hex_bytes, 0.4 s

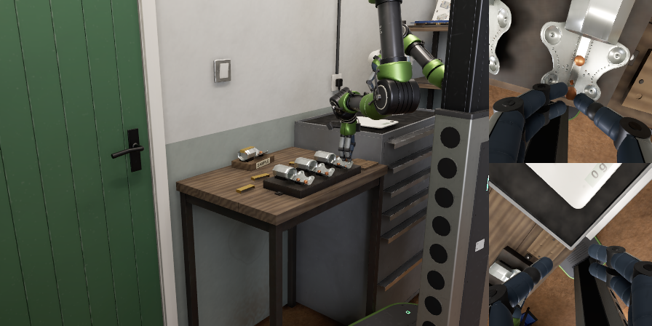R 558 273 1945, 0 100 0, 100 0 4, 39, tips 0 -29 145, 12 28 146, -12 28 146. L 380 482 1717, 0 100 1, 53 0 85, 7, tips 0 12 145, 12 -12 146, -12 -11 146. Base. Camera 558, -1 28 96, 100 2 0

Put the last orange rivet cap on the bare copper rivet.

7FF7FF800800800800B0980080080080080080080080080081681586D8107E4802F5A800800800800800800800800800800800800
